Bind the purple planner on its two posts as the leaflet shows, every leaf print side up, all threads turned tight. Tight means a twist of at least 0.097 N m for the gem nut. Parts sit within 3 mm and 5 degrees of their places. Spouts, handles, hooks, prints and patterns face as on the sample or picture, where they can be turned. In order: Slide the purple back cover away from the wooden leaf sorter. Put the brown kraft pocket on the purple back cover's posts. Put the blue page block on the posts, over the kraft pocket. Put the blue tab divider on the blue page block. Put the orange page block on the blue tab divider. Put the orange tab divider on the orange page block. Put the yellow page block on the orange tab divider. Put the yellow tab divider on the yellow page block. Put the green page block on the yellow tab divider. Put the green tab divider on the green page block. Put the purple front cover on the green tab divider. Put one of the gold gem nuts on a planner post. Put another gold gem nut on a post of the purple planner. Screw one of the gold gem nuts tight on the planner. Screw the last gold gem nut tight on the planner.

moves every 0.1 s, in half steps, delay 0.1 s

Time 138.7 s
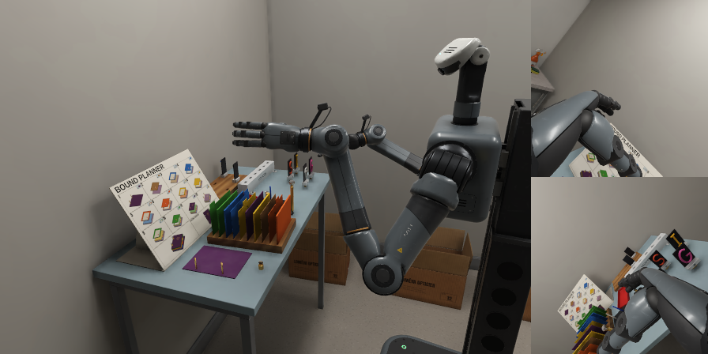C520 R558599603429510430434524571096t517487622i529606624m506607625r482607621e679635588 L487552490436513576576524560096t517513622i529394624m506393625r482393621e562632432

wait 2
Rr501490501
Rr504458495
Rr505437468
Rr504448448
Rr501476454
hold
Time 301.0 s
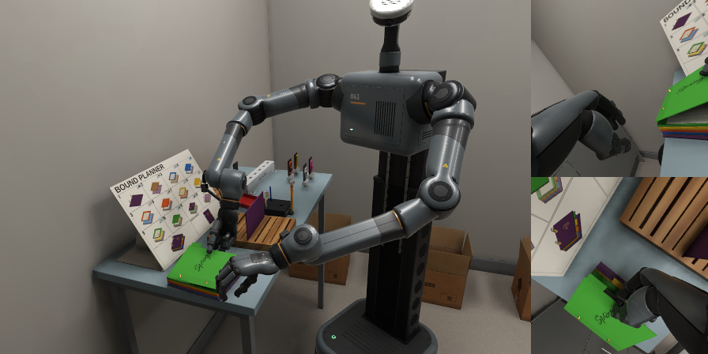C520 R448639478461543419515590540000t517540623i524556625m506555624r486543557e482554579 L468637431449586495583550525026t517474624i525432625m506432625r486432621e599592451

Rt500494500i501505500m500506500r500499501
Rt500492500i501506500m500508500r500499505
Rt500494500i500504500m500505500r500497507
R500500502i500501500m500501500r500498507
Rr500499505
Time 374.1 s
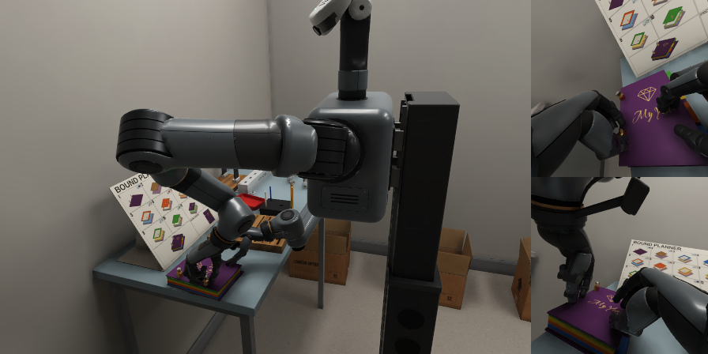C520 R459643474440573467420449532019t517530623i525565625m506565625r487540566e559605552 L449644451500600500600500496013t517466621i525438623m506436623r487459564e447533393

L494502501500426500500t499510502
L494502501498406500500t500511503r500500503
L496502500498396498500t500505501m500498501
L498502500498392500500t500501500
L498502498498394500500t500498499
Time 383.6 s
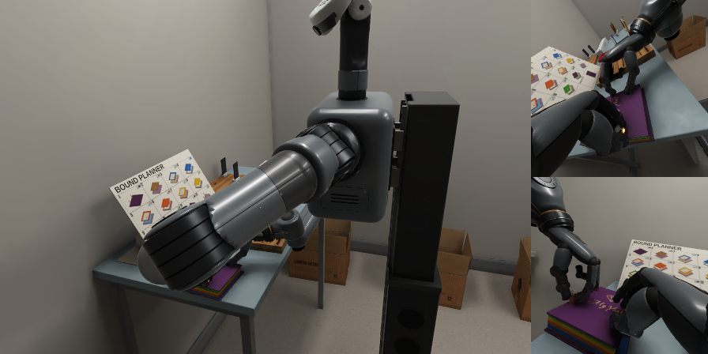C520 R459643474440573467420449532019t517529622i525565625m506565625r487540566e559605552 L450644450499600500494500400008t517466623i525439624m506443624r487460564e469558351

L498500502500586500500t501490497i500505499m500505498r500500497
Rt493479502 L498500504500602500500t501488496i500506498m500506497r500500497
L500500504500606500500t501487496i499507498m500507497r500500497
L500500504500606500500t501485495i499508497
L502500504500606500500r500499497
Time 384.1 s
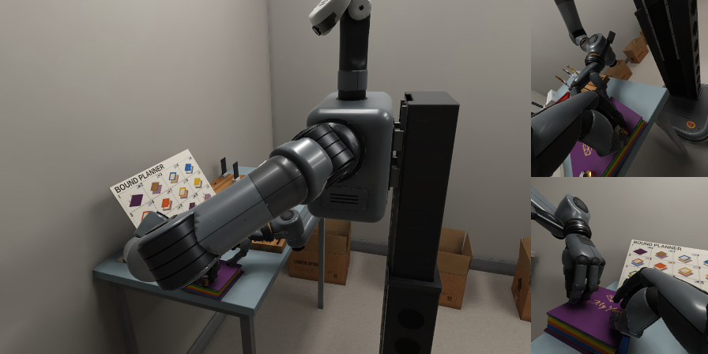C520 R459643474440573467420449532019t517529622i525565625m506565625r487540566e559605552 L449644451500600501427500432006t517465623i525440624m506445624r487460561e462566362

L502500504498608500500
Rt493480502 L502502502498608502500r500499498
L502502502500608502500
L502500502500608502500
Rt493480502 L502500502498606502500r500499499
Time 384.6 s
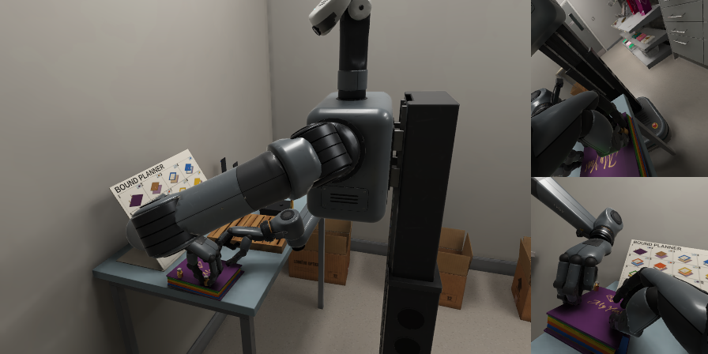C520 R459643474440573467420449532019t517529623i525565625m506565625r487540566e559605552 L450644451500600501406500534006t517465623i525440624m506446624r487459557e452567384

L502502500498608502500
L500502500500608502500t501484494m500502499
L500500498500608502500t501483494i499510497r500499500
L500500498500608502500
L500502498500606502500e490454523
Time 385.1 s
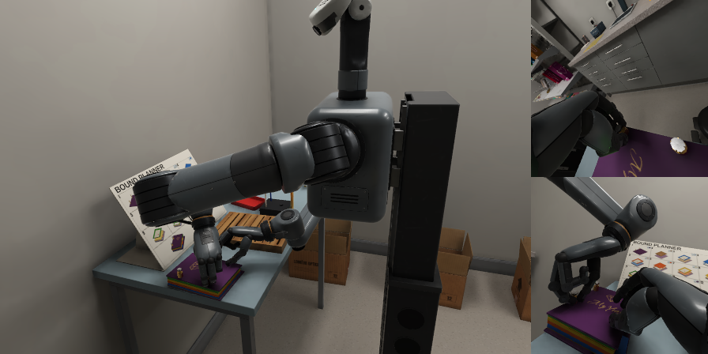C520 R459643474440573467420449532019t517530623i525565625m506565625r487540566e559605552 L450644451500600501477499597004t516464623i525439624m506448623r486457556e447561398

L498502498500608502500
L498502498500608502500
L496500498502606500500
L496500498502606500500
L494502499502606500500t501493498i500506499m500501500
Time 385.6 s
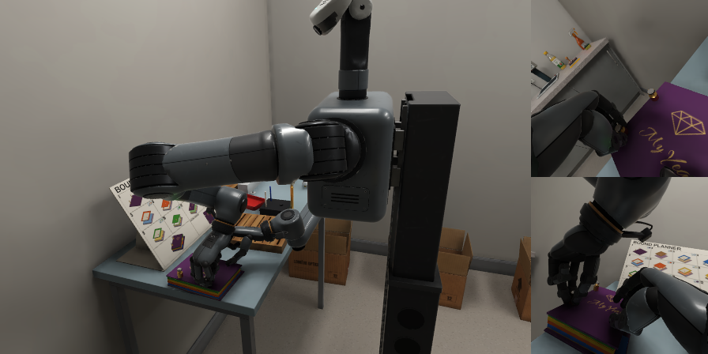C520 R459643474440573466420449532018t517530623i525565625m506565625r487540566e559605552 L451644450500600501570499572004t515464622i525439625m506448623r486457556e445549401

L494502499500606502500t501500500i500501500m500501500
L494500501500594502500t500501500i500499500m500499500
Rt493479501 L496500502500574500500t500501500i500498500m500498500
L496500502500546498500t500501500i500497500m500497500
Lt500502499i500497499m500496500
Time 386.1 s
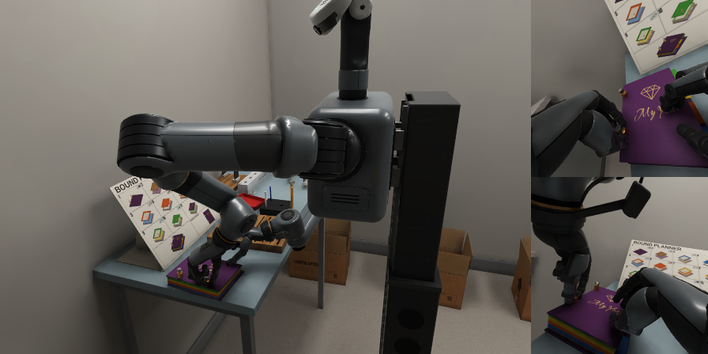C520 R459643474440573467420449532018t517530623i525565625m506565625r487540566e559605552 L450644449500600500600500496008t515466623i525437625m506447623r486457556e446535393

L498502504t500507500i500495500m500487501r500502504
Lt501508500i500497500m500486501r500503506
Rt493479501 L498502500500500500500t501505501i500499500m500487501r500502507
Lt501501501m500497501r500501506
hold
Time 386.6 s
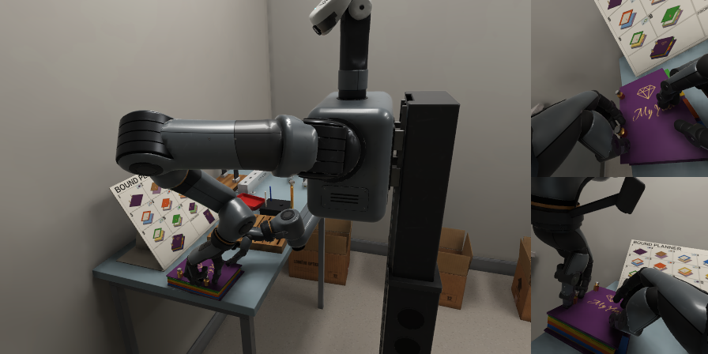C520 R459643474440573467420449532019t517530623i525565625m506565625r487540566e559605552 L450644450500600500600500492026t516474623i525433625m506431624r487460563e447534392

L498500502500488500500m500503500
Rt493479501 L498502502500466500500r500500501
L496502500500438500500r500500501
L496502502500414498500
L496502502500400498500
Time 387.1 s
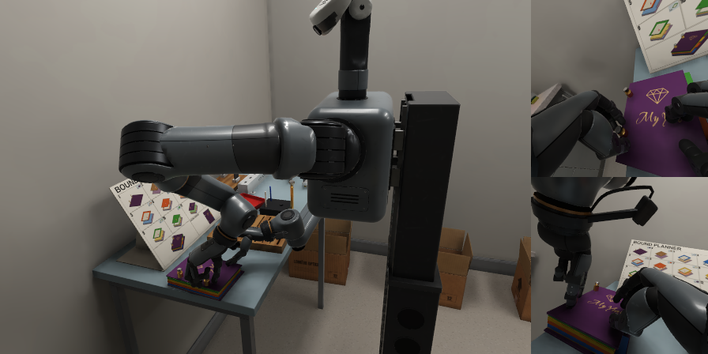C520 R459643474440573467420449532019t517530623i525565625m506565625r487540566e559605552 L450644450500600501597500525023t516473624i525433624m506433624r487460566e446538394

L498502500498394500500
Rt493479501 L498502500498392500500
L498502500498394498500
L496502500500394498500
L496502500500396500500
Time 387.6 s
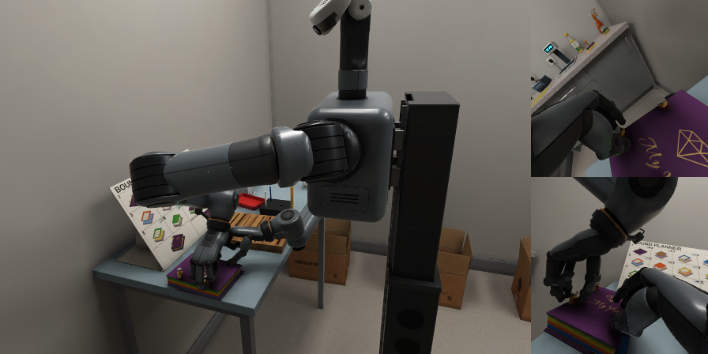C520 R459643474440573467420449532019t517529623i525565625m506565625r487540566e559605552 L450644450500600500531500595023t517473624i525433624m506433624r487460567e446553400

L498502498500396500500
L498502498500394498500
L496502498500394498500
L496502498500396500500
L498502498500394500500
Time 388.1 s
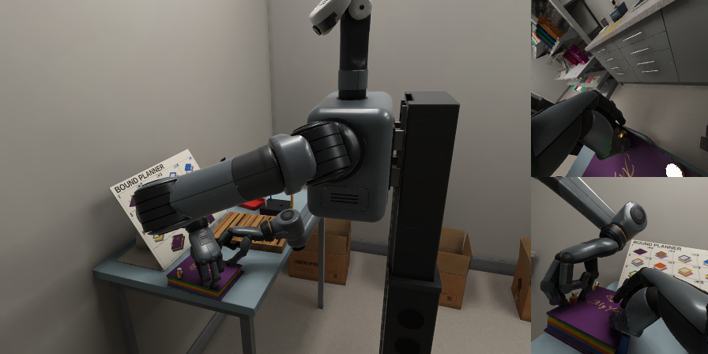C520 R459643474440573467420449532019t517529623i525565625m506565625r487540566e559605552 L450644450500600500437500578023t517473624i525433624m506433624r487460567e448563395

L500500500500394500500e516514443
Rt493480502 L500500500500396500500
L500502500500394500500
L500502500500394500500
L500502500500396500500
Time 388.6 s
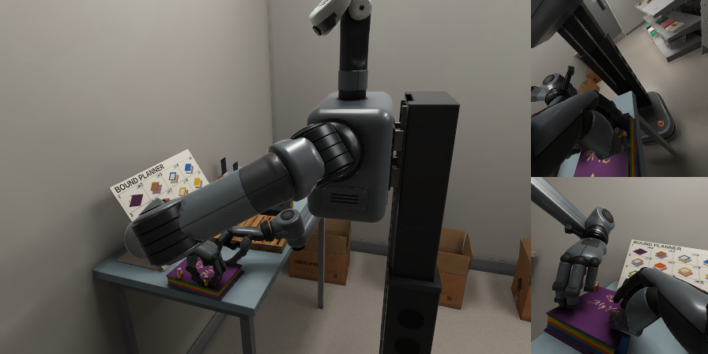C520 R459643474440573466420449532019t517529623i525565625m506565625r487540566e559605552 L450644450500600500401500490023t517473624i525433624m506433624r487460567e454568379

L498500500502394500500
L500500500502394500500
L500502502502394500500t500495500i500504500m500504500
L502502502500396502500
L502500504502406502500t500495500i500504500m500504500
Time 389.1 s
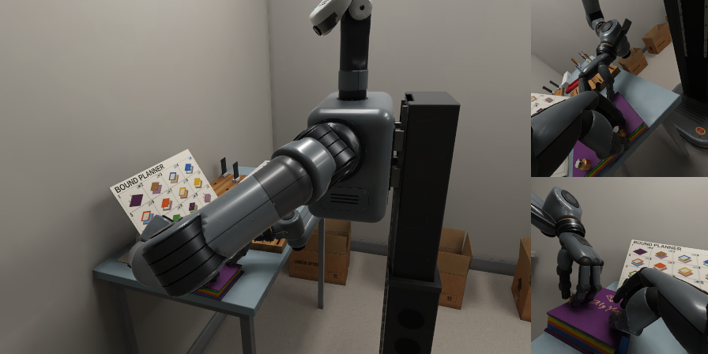C520 R459643474440573467420449532019t517530623i525565625m506565625r487540566e559605552 L450645450501600499454500411019t517471624i525435624m506435624r487460567e465565358

L502498504502426502500t500495500i500504500m500504500
L502500504502454500500t500495500i500504500m500504500
Lt500495500i500504500m500505500
Lt500500499i500505500m500501500
Rt492480501 L498502502500500500500i500505500m500499500
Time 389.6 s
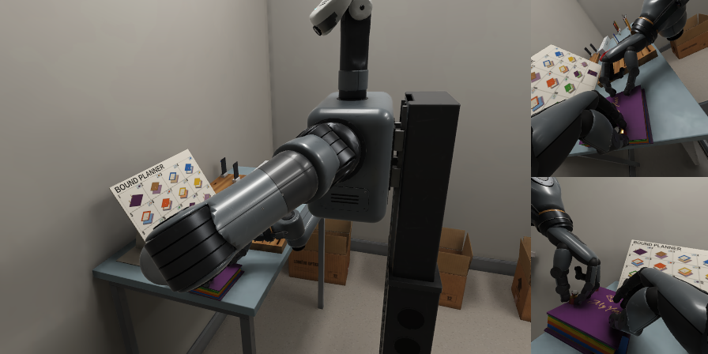C520 R459643474440573467420449532019t517530623i525565625m506565625r487540566e559605552 L451644450500600500500500400010t516467625i525441625m506440625r487460567e470558351

Lt501497499i500501500m500501500
Lt501489498i500502499m500505499r500500499
L498500500500512500500t502485496i500503498m500506497r500500497
L498500500500534500500t501487497m500505498
Rt493479501 L496502500500560500500t501487496i500505498m500506497r500500497
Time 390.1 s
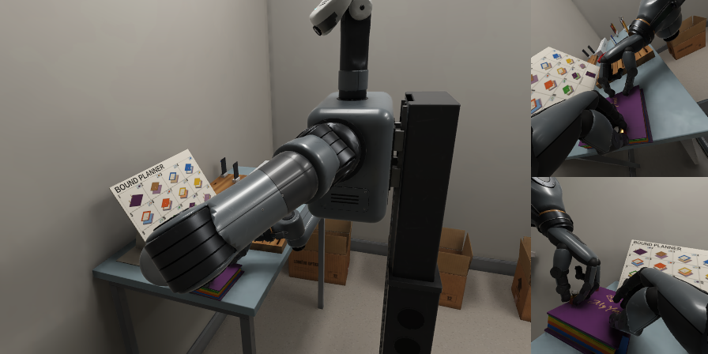C520 R459643474440573467420449532019t517530623i525565625m506565625r487540566e559605552 L451644450500600500494500400007t517465624i524442624m506441625r487460565e470559351

L496500500500586500500t501486496i500506498m500507497r500500497
L496500500500602500500t501485495i499507498m500508497r500500497
L496500500500606498500t501483494m500509496r500500497
L496500500500608498500t502482493i499508497m500510495r500500497
L496500500498606500500
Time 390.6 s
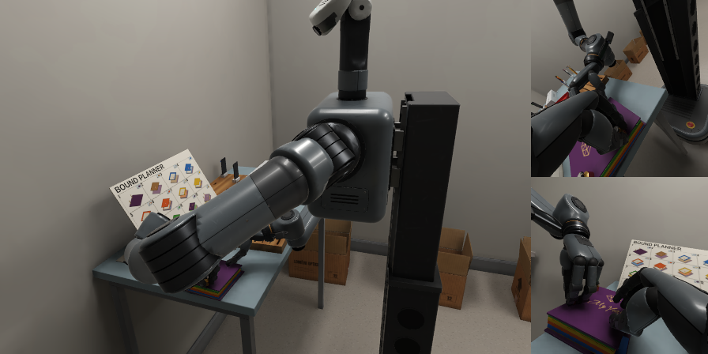C520 R459643474440573467420449532019t517529623i525565625m506565625r487540566e559605552 L450645450500600501421501439006t517464624i524443624m506441625r487460560e463567361

L496500500498606502500r500499498
L496500500498608502500
L496500502498608500500
L496500502498608500500t501482494r500499499
L496500500500606502500
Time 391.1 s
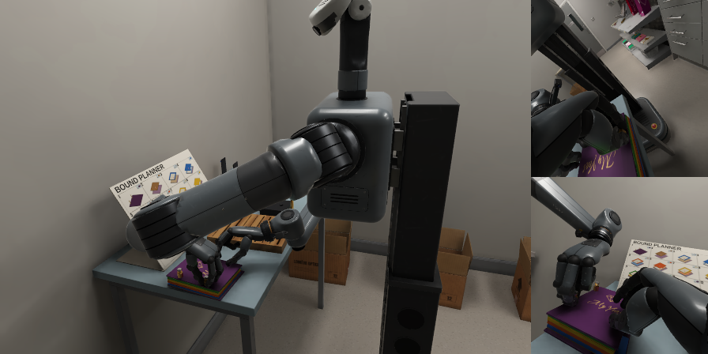C520 R459643474440573467420449532019t517529623i525565625m506565625r487540566e559605552 L449645450500600501406500534005t517464623i524443624m506441625r487459558e452568383

L496500500500608502500e480470558
L496500502500606500500
L496500502498604500500
L496500502500606502500
L496500502500606502500
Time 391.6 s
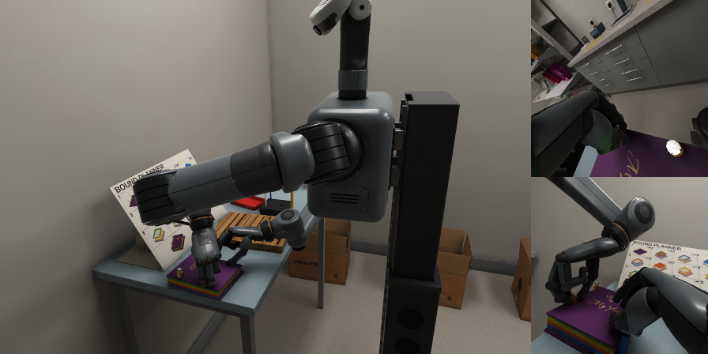C520 R459643474440573466420449532019t517529623i525565625m506565625r487540566e559605552 L449645451500600500478500597005t517464624i524444624m506441625r487458557e447561398

Rt492480501 L496500502500606500500
L496500502500606500500
L498500502502606500500
L498500502502604500500
L498500502500606502500t500490497i500503499m500505498
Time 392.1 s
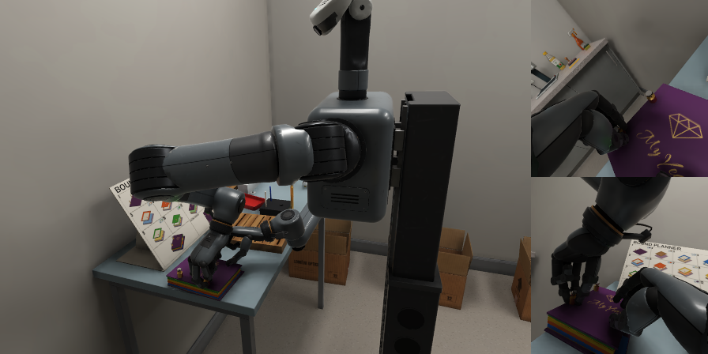C520 R459643474440573466420449532019t517530623i525565625m506565625r487540566e559605552 L449645451500600500570499572006t517465624i524444624m506441624r487458557e445550400

L498498502502606502500t500499500i500500501m500500501
L498498502502594500500t500501500i500499500m500499500
L498500502500572500500t500501500i500498500m500498500
L500502500500546500500t500501499i500498499m500498499
L498500500502520498500t500501500i500497500m500497500
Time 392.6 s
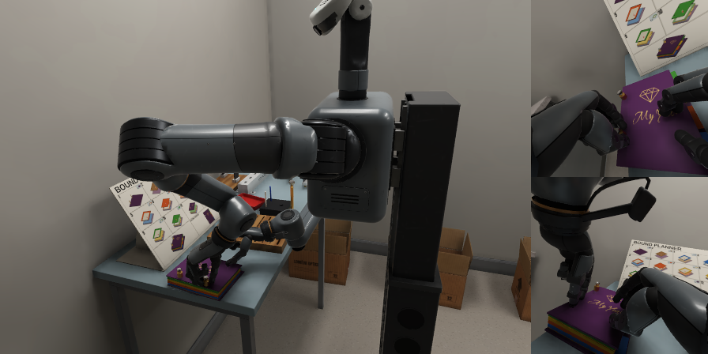C520 R459643474440573467420449532019t517530623i525565625m506565625r487540566e559605552 L449644451499600500600501497011t517468624i524442624m506439625r487458557e446537393

L498500502t500507499i501493500m500493500r500501504
Lt500507499i501493501m500495500r500501505
L498502502500500500500t500505500r500501505
L498502500t500501500i500497500r500501505
Lt500499500r500501505
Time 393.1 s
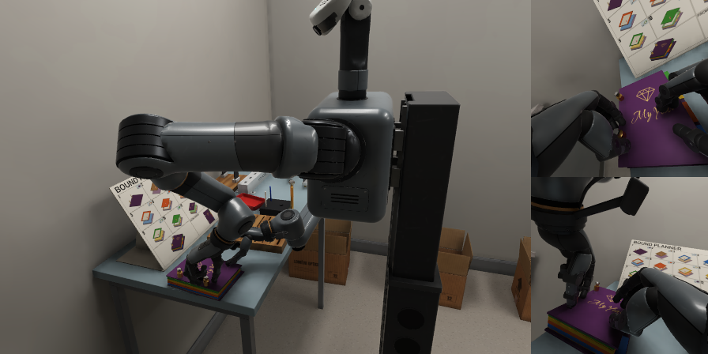C520 R459643474440573466420449532019t517530623i525565625m506565625r487540566e559605552 L449644451500600501600500492024t517475624i525435625m506433625r487459562e447535391

L498502500500488500500i500499500
L498502502500466498500
L498502502500440498500e493530529
L496500502498414500500
L496502500498398500500
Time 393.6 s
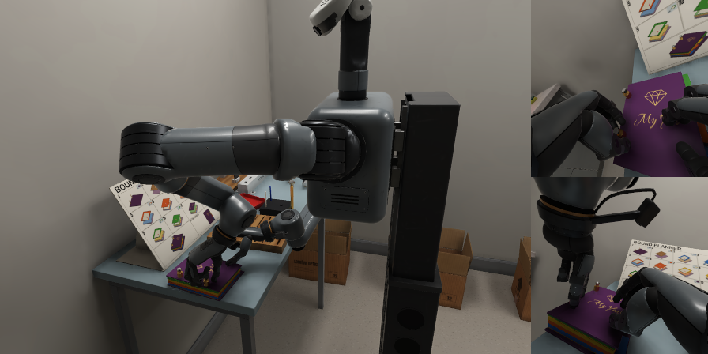C520 R459643474440573467420449532019t517530623i525565625m506565625r487540566e559605552 L449644451500600501597500525024t517473623i525433625m506433625r487460567e446539394

Rt492479501 L498502500500394498500
L498502500500394498500
L498502500498394498500
L496502500498396498500
L496502498500396500500
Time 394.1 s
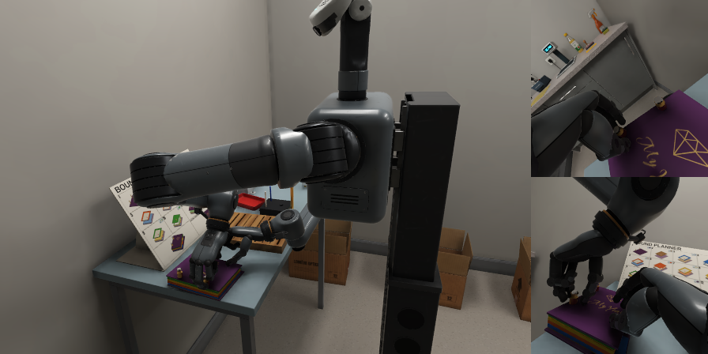C520 R459643474440573467420449532019t517530623i525565625m506565625r487540566e559605552 L449644451500600500532500595024t517473623i525433625m506433625r487460567e446553401

L498502498500394500500
L498502498500394500500
L498502498500396500500
L498502498500394498500
L498500498500394498500
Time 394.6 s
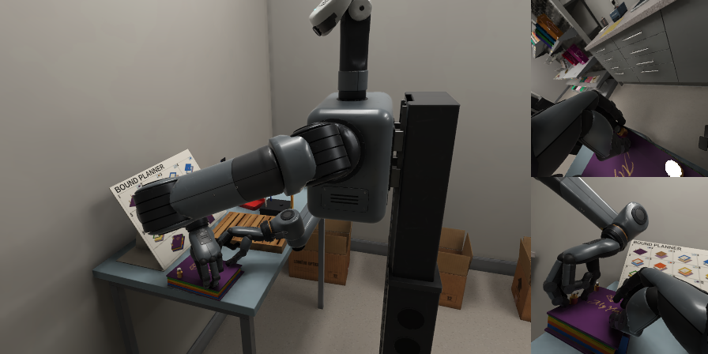C520 R459643474440573466420449532019t517529623i525565625m506565625r487540566e559605552 L449644451500600500438499578024t517473623i525433625m506433625r487460567e448564396

L498500498500394500500
L498502498500394500500
L500502498500394500500
L500502498500396500500
L500502500500394500500
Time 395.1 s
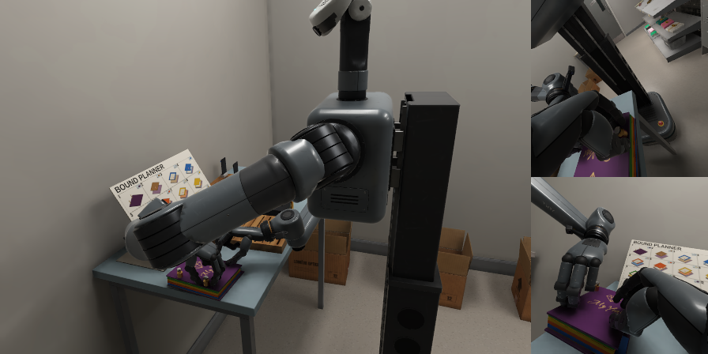C520 R459643474440573466420449532019t517529623i525565625m506565625r487540566e559605552 L450644450500600500401500490024t517473623i525433625m506433625r487460567e454569379

L500500500502394500500
L500500500502396502500
L500500502500394502500t500495500i500505500m500505500
L502502502500394502500e543462436
L502500502502408500500i500505500m500505500
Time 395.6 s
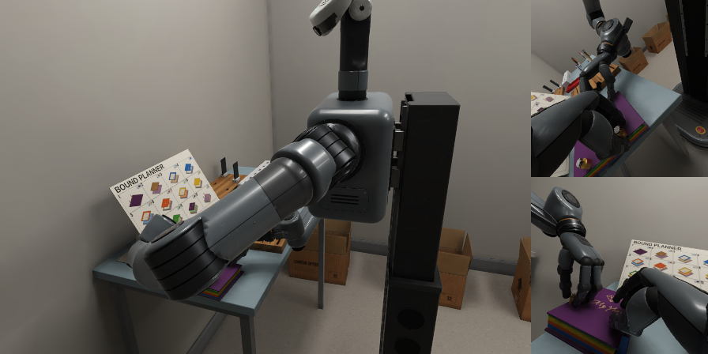C520 R459643474440573467420449532019t517530623i525565625m506565625r487540566e559605552 L450644450500600499455499411019t517471623i525436625m506435625r487460567e466567357

L502500504504428500500t500496500i500505500m500505500
L502500504502454502500t500496500i500505500m500505500
Lt500496500i499505500m500505500
L500500502500496500500t500499500i500501500m500501500
Lt501493498i500503499m500503498r500500499
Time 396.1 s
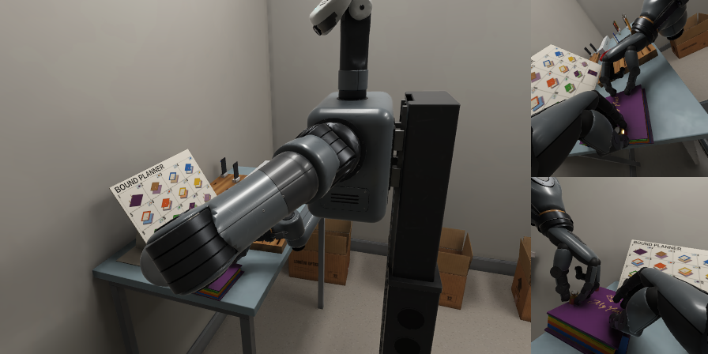C520 R459643474440573466420449532019t517529623i525565625m506565625r487540566e559605552 L450644451500600500500500400010t516468624i525442625m506442625r487460567e470559351

Lt502485495i500506497m500506496r500500497
L498502500500512500500t502481493i499509496m500508495
L498500500500534500500r500500497
L498500500500560500500i499509497m500508497r500500497
L498500500500586500500i499510497r500500497
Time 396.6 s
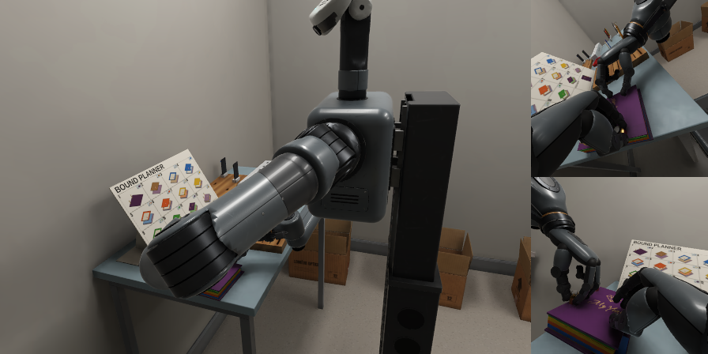C520 R459643474440573467420449532019t517529623i525565625m506565625r487540566e559605552 L450645450500600500483500401007t517465623i525442624m506442624r487460563e470561351

L498500500500602500500r500500497
L498502500500606500500
L498502500500606500500r500499497
L498500500498606500500
L498502500498608500500
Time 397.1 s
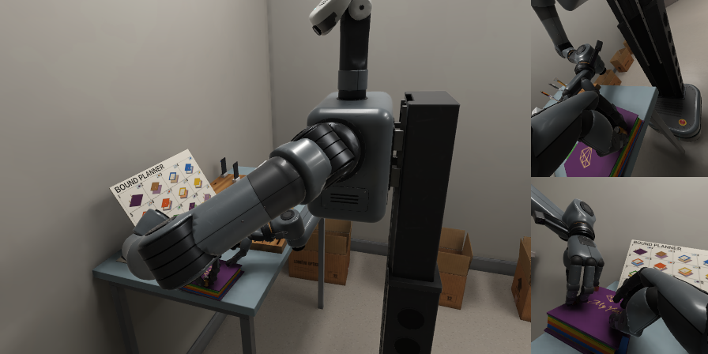C520 R459643474440573467420449532019t517529623i525565625m506565625r487540566e559605552 L450644450500600501410501456006t517465623i524442625m506443624r487459559e461569366

L498502500498608502500r500499499
L496502500500608502500
L496502500500608502500
Rt492480502 L496502500498608502500r500499499
L496502502498606502500
